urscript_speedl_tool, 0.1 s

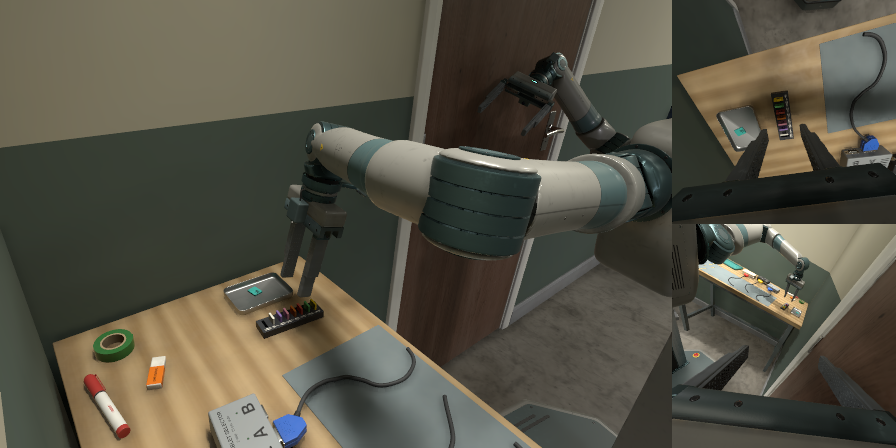R 483 274 1209, -66 48 -58, -74 -28 61, 128. L -54 464 660, -21 97 -13, 53 0 -85, 58. Camera 1409, 2 46 89, 100 -4 0

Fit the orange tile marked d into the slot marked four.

speedl(in_tool([0.000, 0.000, 0.000, 0.00, 0.00, 0.00]), a=5) # right
rq_move(0) # right
speedl(in_tool([0.070, 0.060, -0.139, 0.00, 0.00, 0.00]), a=5) # left
rq_move(124) # left
